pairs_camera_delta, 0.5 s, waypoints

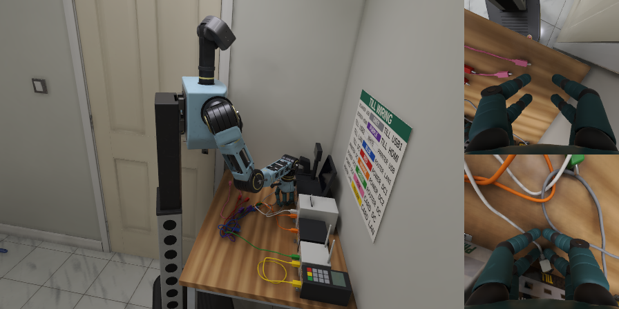R 251 238 1410, -6 91 42, -34 -41 85, 1, tips 19 -8 131, 19 9 131, -19 10 131, -19 -10 131. L 6 54 1579, -6 91 41, -22 -41 88, 31, tips 18 23 131, 19 -24 131, -19 -23 131, -19 23 131. Base. Camera 798, 6 -91 -41

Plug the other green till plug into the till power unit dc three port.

R: position x=-8 y=-26 z=+0 rotation rx=-0.7 ry=+8.1 rz=+3.8 grip=-1 thumb thumb_x=+0 thumb_y=+6 thumb_z=+0 index index_x=+0 index_y=-6 index_z=-1 middle middle_x=+0 middle_y=-1 middle_z=-1 ring ring_x=+0 ring_y=+3 ring_z=-1 | L: position x=+0 y=+0 z=+0 grip=-1 thumb thumb_x=+0 thumb_y=+0 thumb_z=-1 index index_x=+0 index_y=+0 index_z=+0 middle middle_x=+0 middle_y=+0 middle_z=+1 ring ring_x=+0 ring_y=+0 ring_z=+0
